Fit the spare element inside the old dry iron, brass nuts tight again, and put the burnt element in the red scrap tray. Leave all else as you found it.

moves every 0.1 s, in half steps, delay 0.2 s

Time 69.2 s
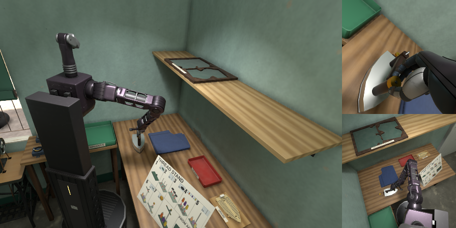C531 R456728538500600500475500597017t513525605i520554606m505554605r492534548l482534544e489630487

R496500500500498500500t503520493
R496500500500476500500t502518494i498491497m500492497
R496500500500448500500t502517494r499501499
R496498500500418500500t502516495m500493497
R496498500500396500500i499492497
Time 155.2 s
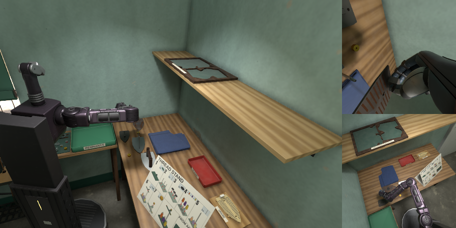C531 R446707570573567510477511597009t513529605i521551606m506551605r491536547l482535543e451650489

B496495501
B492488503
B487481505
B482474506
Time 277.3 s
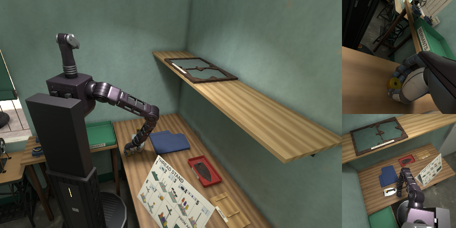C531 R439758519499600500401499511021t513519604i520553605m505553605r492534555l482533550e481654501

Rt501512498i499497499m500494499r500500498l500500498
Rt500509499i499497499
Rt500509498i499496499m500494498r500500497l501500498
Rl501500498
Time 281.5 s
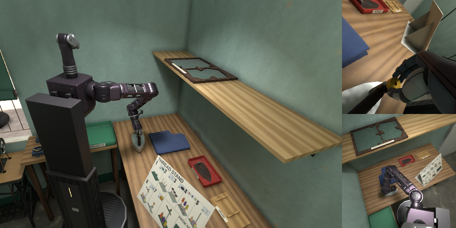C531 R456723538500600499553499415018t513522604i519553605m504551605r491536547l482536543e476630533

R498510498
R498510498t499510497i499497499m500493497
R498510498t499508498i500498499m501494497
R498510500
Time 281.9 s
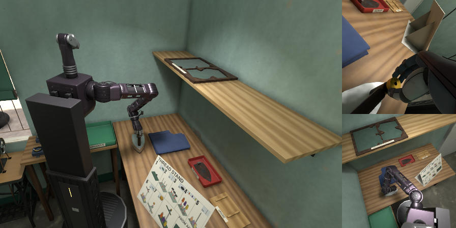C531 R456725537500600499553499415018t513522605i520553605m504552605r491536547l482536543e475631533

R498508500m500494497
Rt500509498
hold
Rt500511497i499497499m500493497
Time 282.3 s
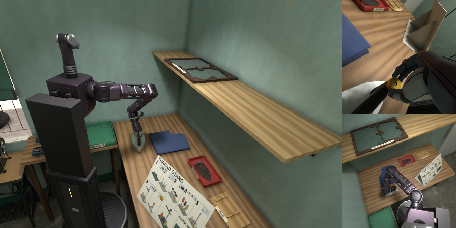C531 R456727538500600499553499415019t512521604i520552605m505552605r491536547l482536543e475632534

Rt501513497
R498500498500504500500m500492497
R498500498500518500500i499496500
R498502500500538500500
R496502500500568500500i499496499
R496502500500594500500
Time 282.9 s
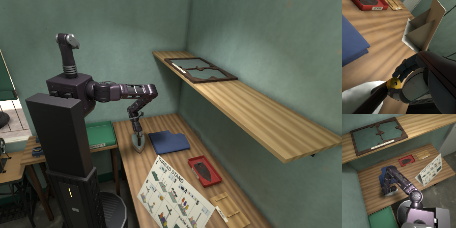C531 R456727538500600499546499411018t512521604i520552605m505552605r491536547l482536543e476632533

R496502500500608500500e524504463
R498502500500612500500
R498500500502614500500
R498500500502614500500
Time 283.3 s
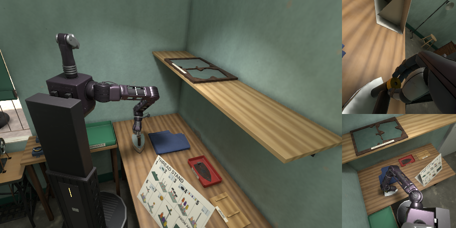C531 R456727538500600499486499401018t512522604i520552605m505552605r491536547l482536543e480633526

R498502500500614500500
R498502500500614500500
R500502500500614500500
R500502500500614500500
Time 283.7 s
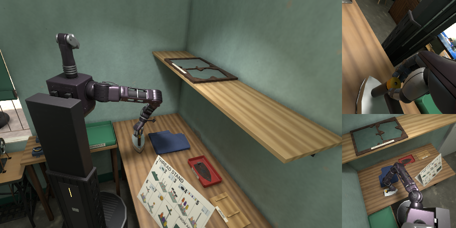C531 R456727538500600500421500439018t512522604i520552605m505552605r491536547l482536543e486633512

R500502498500612500500
R500502498500612500500t502513497m499491496
R500502498500614500500
R500502498500614500500
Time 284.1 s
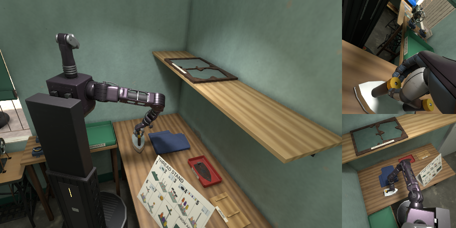C531 R456727538500600500401500510018t512522604i520552605m505552605r491536547l482536543e490631497

R500502498500614500500
R498502498500612500500
R498500498500614500500
R498500496500614500500
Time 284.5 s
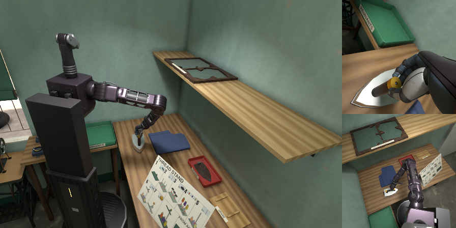C531 R456727538499600500436499577018t513522604i520553605m504552605r491536547l482536543e492629489

R498502496500614500500
R498502496500612500500
R496502496500600500500
R496502496498580500500
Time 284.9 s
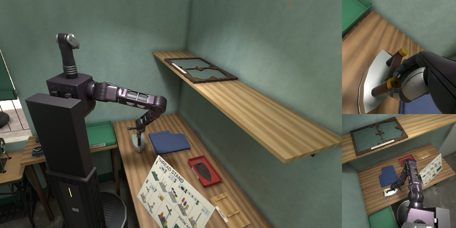C531 R456727538500600501507499600018t513522604i520553605m504552605r491536547l482536543e491633491

R496502496498550500500
hold
hold
hold
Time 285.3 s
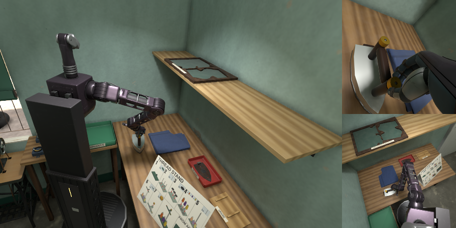C531 R456727538500600500551500586018t513523604i520553605m504552605r491536547l482536543e489638495

R498498498
hold
hold
hold
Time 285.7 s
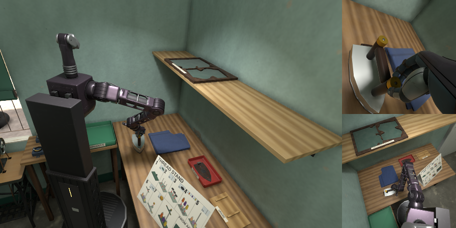C531 R456727538500600500552500586018t514523604i520554605m504552605r491536547l482536543e489638495

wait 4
R496502498500494500500t499508498i500496499m500494498
R496502496500486500500t500502500i500499500m500498500
R496502496500464500500t500499500i500501500m500501500
R496502498500442500500t500496500i500503500m500503500
R496502498500414500500t500494500i500505500m500506500
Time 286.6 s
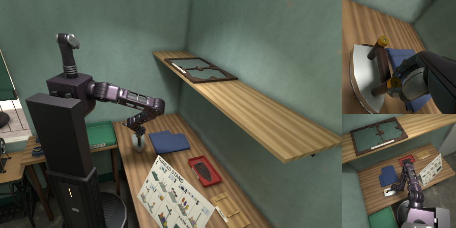C531 R456727538500600500546500589019t514522605i520554605m504553606r491536547l482536543e490637493

R496500500500394500500t499495500i500506500m500508500r500500501l500499501
R498498500500382500500t499498500m501506500r500498505l501498503
R498498500500380500500i500502500m501503500r500499504l501498505
R498498500500380500500r500498506l500499503
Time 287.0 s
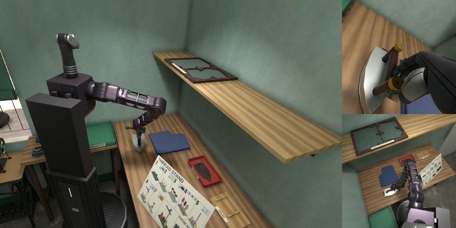C531 R456728538500600500487500599031t514517605i520560605m504560605r491536547l481535543e491631488

R498498502500380500500l500500503e500498530
R498498502500380500500
R500500498498380500500r500500502
R498498500498380500500l500500501
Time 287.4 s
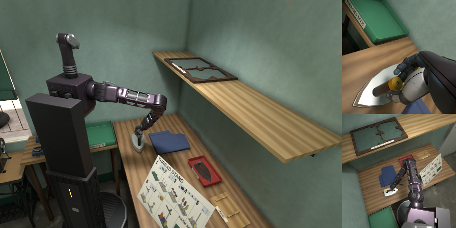C531 R456727538500600501419500558032t513517605i520561605m505562606r492534554l482533548e491630493

R496498500498380500500
R496498502498382500500
R496498500498380500500
R496498500500380500500e470506584
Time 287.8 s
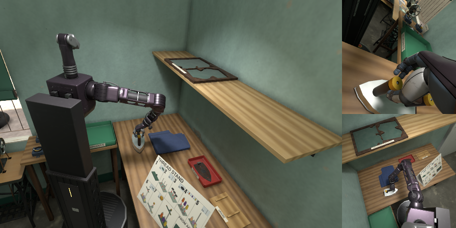C531 R456727537500600500402500480032t513517605i520561605m505562606r492534555l482533549e488633506

R496500500500380500500
R496498502500382500500
R494498501498380498500
R494498501500382498500
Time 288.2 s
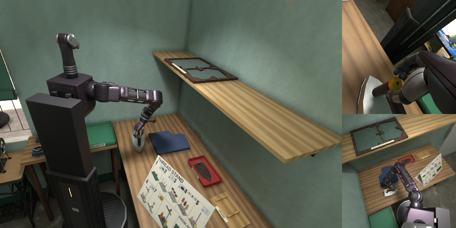C531 R457727538499600500447500415032t513517605i520561605m505562606r492534555l482533549e482634521

R496500498500382500500e468490554
R496500498500396500500
R496498498500414500500
R496498500500450500500
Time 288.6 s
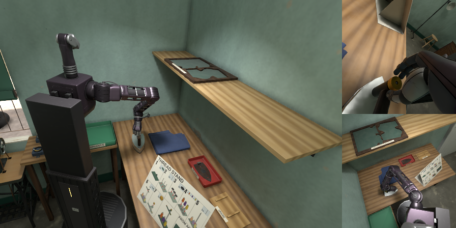C531 R456727538500600500525500403032t513517605i520561605m505562606r492534555l482533549e476633532

hold
R498500498500496498500
hold
hold
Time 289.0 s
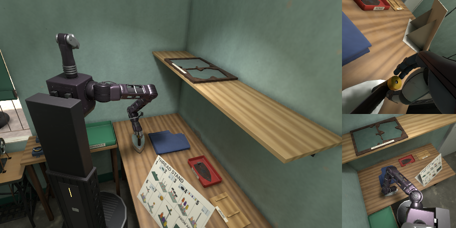C531 R456727538500600500553500415032t513517605i520561605m505562606r492534555l482533549e475633534

R498500498500502500500
Rt500505500i500495500m500494500l501499501
hold
Rt500505500i500495500m500494500
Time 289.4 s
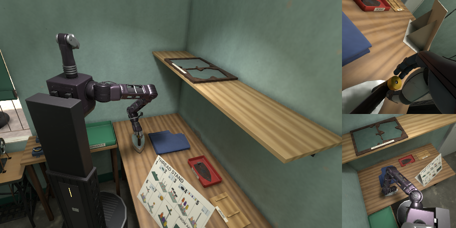C531 R456727538500600500553500415032t513517605i520561605m505562606r492534555l482533549e475633534

R498498500t500505500i500495500m500494500
Ri500495500m500494500
Rt500499500m500499500
Rt500505498i499498499m500497498
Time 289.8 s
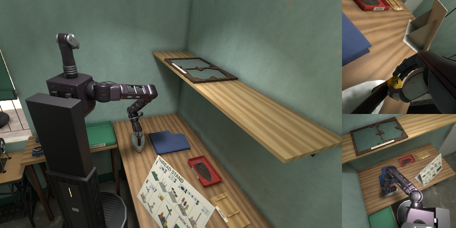C531 R456727538500600500553500415020t513522605i520555606m505555606r492534555l482533550e475633534

Rt501511497i499496498m500495497r500500498l500500498
Rt501515496i499494498m500493497
Rr500500497l501500498
R498498498500514500500i499493498m499493497l501500498
R498498498500540500500r500500498
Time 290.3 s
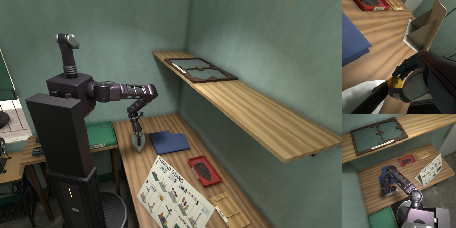C531 R456727538500600500553500415018t513524604i520554605m506554605r492534554l482533549e475633534

R498500498500572500500r500500498l500500498
R498500498500598500500
R498498498500614500500r500500498l500500498
R498498498500620500500
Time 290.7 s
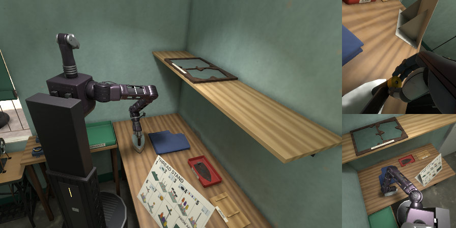C531 R456728538500600500522500403018t513523604i520554605m505553605r492534551l482533546e477634529

R498498498500620500500r500500498l500501498
R498500498500620500500e532496434
R498500496500622500500
R498498498502622500500r500501499l500501499
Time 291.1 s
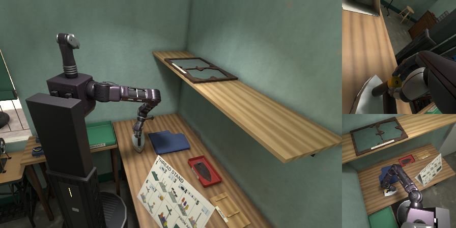C531 R456728538500600499445499417018t513523604i520554605m505553605r492533549l482533544e484635518

R498498496502620500500
R498498498502618500500
R496500498500622500500
R496500498500620500500r500501499l500501499
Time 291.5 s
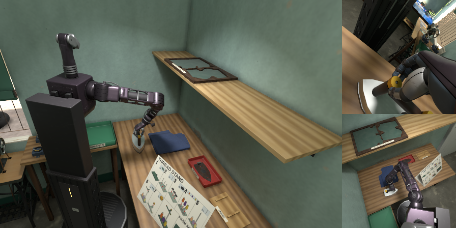C531 R456728538500600500401500485018t512523604i520554605m504554605r492534548l482534543e489633502

R496498498502620500500
R496498498502620500500
R496498498502620500500
R496498498500622500500e500504482
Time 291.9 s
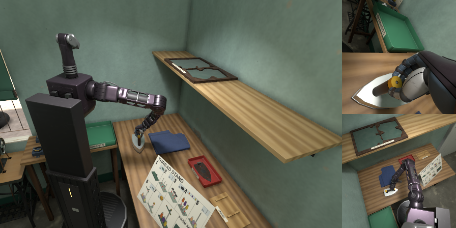C531 R456728538500600500416500554018t512524604i520554605m504554605r492535547l482535543e491630492

R496498498500620500500
R496500498500618500500
R496500500500612500500e490538533
R496500498500598498500
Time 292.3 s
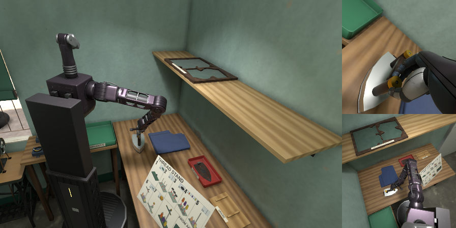C531 R456728538499600500494500600018t512524604i521554605m504554605r492535547l482535542e491632489

R496500498500570498500
R496500498500536498500
hold
hold
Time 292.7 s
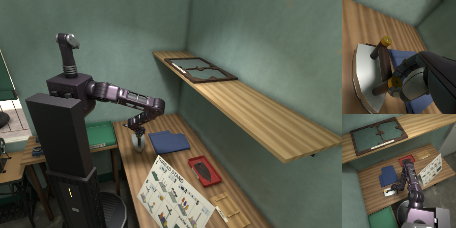C531 R456728538500600500551500586018t513524604i521554605m504554605r492535547l482535542e489639495

hold
R496498500500492500500t501506499i499496499m500496499
R496498500500484500500t500499500i500499500m500499500
R498500500500464500500t500498500i500502500m500502500
